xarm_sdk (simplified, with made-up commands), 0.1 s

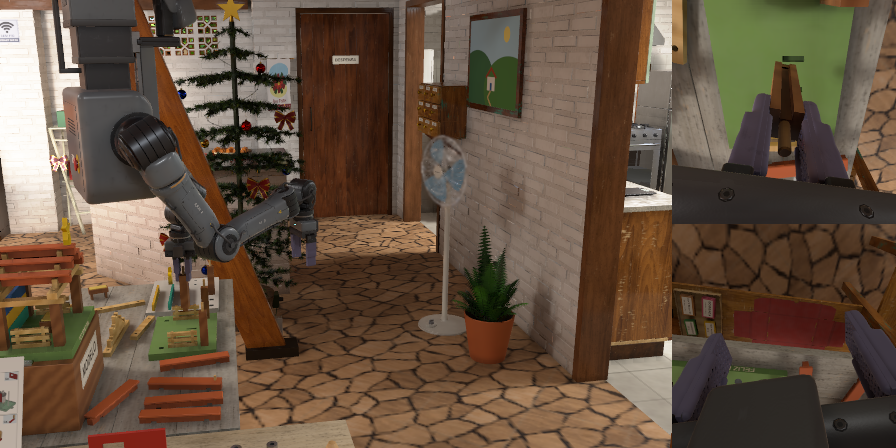R 534 -5 1080, 0 0 -100, 0 -100 0, 94. L 221 234 1000, 0 0 -100, 88 -48 0, 23. Base. Camera -289 -1816 1692, 44 86 -25, 89 -46 -1
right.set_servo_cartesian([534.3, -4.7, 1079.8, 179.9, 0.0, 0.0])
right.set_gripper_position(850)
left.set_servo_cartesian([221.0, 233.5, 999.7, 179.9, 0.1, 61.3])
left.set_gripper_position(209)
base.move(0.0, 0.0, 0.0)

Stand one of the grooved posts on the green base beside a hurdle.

right.set_servo_cartesian([534.1, -4.5, 1079.7, 180.0, 0.0, 0.0])
left.set_servo_cartesian([219.3, 222.8, 976.0, 180.1, 0.2, 69.5])
left.set_gripper_position(0)
base.move(0.0, -0.1, 0.0)
